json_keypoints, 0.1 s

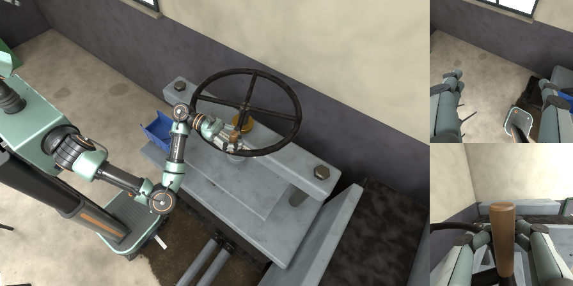R 442 -638 572, 13 -99 -6, -99 -13 -1, 0, tips 0 -2 139, 12 5 141, -12 5 142. L 301 484 743, 57 29 -77, 41 -91 -4, 126, tips 0 75 145, 12 -74 147, -12 -74 147. Camera 65 -825 1247, 41 33 -85, 62 -78 0
{"right": {"points": [426.5, -519.3, 579.1, 451.5, -636.9, 572.1, 431.7, -639.4, 572.0], "thumb": [0.0, -2.0, 138.8], "index": [11.5, 4.7, 141.4], "middle": [-11.5, 4.6, 141.6]}, "left": {"points": [233.5, 449.0, 835.5, 331.4, 417.0, 739.8, 271.3, 550.1, 745.5], "thumb": [0.0, 75.1, 145.4], "index": [11.5, -74.1, 146.5], "middle": [-11.5, -74.1, 146.5]}}

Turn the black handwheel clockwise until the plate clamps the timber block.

{"right": {"points": [411.6, -464.0, 576.3, 444.2, -580.4, 570.2, 412.5, -584.9, 570.3], "thumb": [0.0, -19.1, 146.5], "index": [11.5, 13.7, 146.5], "middle": [-11.5, 14.4, 146.3]}, "left": {"points": [233.9, 450.7, 834.9, 331.6, 418.5, 739.2, 271.6, 551.6, 744.8]}}
